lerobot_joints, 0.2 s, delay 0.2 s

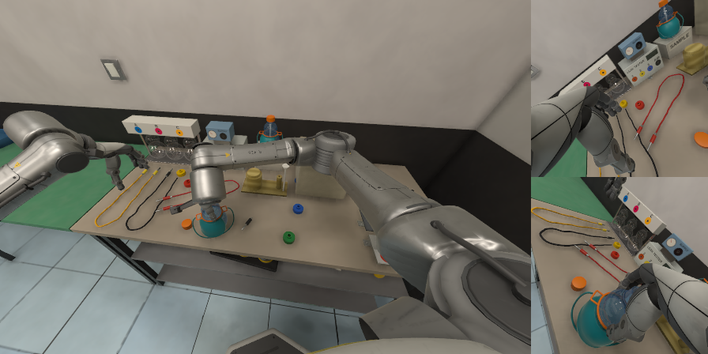R joints 74 31 -68 107 -137 88 -99, 557 42 103, 0 0 -100, 99 12 0, 60, tips 12 12 134, 25 88 135, 6 89 135, -11 90 131. L joints 51 59 -36 112 62 -76 31, 682 254 217, 0 0 -100, -91 40 0, 87, tips 10 1 134, 25 -102 136, 7 -103 136, -11 -103 132. Torso joints 677. Base. Head -18 42. Camera 136 -24 603, 71 -23 -67, -31 -95 0
{"right_j1.pos": 74.1, "right_j2.pos": 30.9, "right_j3.pos": -68.2, "right_j4.pos": 106.8, "right_j5.pos": -136.7, "right_j6.pos": 88.0, "right_j7.pos": -99.5, "right_grip.pos": 57, "right_thumb_x.pos": 12.3, "right_thumb_y.pos": 12.4, "right_thumb_z.pos": 134.1, "right_index_x.pos": 24.7, "right_index_y.pos": 87.5, "right_index_z.pos": 135.4, "right_middle_x.pos": 6.4, "right_middle_y.pos": 88.9, "right_middle_z.pos": 135.5, "right_ring_x.pos": -11.1, "right_ring_y.pos": 89.7, "right_ring_z.pos": 131.2, "left_j1.pos": 51.1, "left_j2.pos": 58.7, "left_j3.pos": -36.1, "left_j4.pos": 112.4, "left_j5.pos": 61.6, "left_j6.pos": -76.4, "left_j7.pos": 31.4, "left_grip.pos": 84, "left_thumb_x.pos": 10.2, "left_thumb_y.pos": 1.1, "left_thumb_z.pos": 133.7, "left_index_x.pos": 25.2, "left_index_y.pos": -102.5, "left_index_z.pos": 135.5, "left_middle_x.pos": 6.5, "left_middle_y.pos": -102.7, "left_middle_z.pos": 135.6, "left_ring_x.pos": -11.4, "left_ring_y.pos": -103.3, "left_ring_z.pos": 131.6, "t1.pos": 677.3, "forward.pos": 0.0, "left.pos": 0.0, "turn_left.pos": 0.0, "pan.pos": -17.9, "tilt.pos": 41.9}

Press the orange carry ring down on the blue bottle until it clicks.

{"right_j1.pos": 72.1, "right_j2.pos": 30.2, "right_j3.pos": -69.1, "right_j4.pos": 105.8, "right_j5.pos": -138.9, "right_j6.pos": 86.8, "right_j7.pos": -99.8, "right_grip.pos": 57, "right_thumb_x.pos": 12.0, "right_thumb_y.pos": 13.4, "right_thumb_z.pos": 134.0, "right_index_x.pos": 24.7, "right_index_y.pos": 89.3, "right_index_z.pos": 135.4, "right_middle_x.pos": 6.2, "right_middle_y.pos": 87.9, "right_middle_z.pos": 135.5, "right_ring_x.pos": -11.2, "right_ring_y.pos": 90.4, "right_ring_z.pos": 130.9, "left_j1.pos": 51.3, "left_j2.pos": 58.5, "left_j3.pos": -36.2, "left_j4.pos": 111.8, "left_j5.pos": 61.8, "left_j6.pos": -76.4, "left_j7.pos": 31.1, "left_grip.pos": 85, "left_thumb_x.pos": 10.5, "left_thumb_y.pos": 1.1, "left_thumb_z.pos": 133.7, "left_index_x.pos": 25.1, "left_index_y.pos": -102.7, "left_index_z.pos": 135.5, "left_middle_x.pos": 6.5, "left_middle_y.pos": -102.9, "left_middle_z.pos": 135.6, "left_ring_x.pos": -11.4, "left_ring_y.pos": -103.5, "left_ring_z.pos": 131.6, "t1.pos": 676.3, "forward.pos": 0.0, "left.pos": 0.0, "turn_left.pos": 0.0, "pan.pos": -17.8, "tilt.pos": 41.9}
